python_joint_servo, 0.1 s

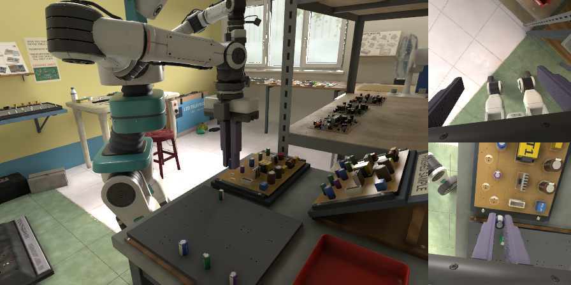R joints 41 103 -46 124 -85 81 -17, 303 -445 944, 0 -1 -100, 66 -75 1, 14. L joints 119 17 -96 86 117 -95 69, 439 39 1119, 0 0 -100, 0 -100 0, 128. Torso joints 374. Base. Camera 170 -1041 1217, 14 93 -34, 99 -16 -4
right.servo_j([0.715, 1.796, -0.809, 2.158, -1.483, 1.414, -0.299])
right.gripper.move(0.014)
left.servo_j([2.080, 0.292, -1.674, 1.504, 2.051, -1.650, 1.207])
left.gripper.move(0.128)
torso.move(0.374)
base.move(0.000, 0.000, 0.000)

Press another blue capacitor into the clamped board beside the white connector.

right.servo_j([0.682, 1.716, -0.805, 2.187, -1.547, 1.413, -0.207])
right.gripper.move(0.000)
left.servo_j([2.079, 0.293, -1.674, 1.505, 2.051, -1.650, 1.207])
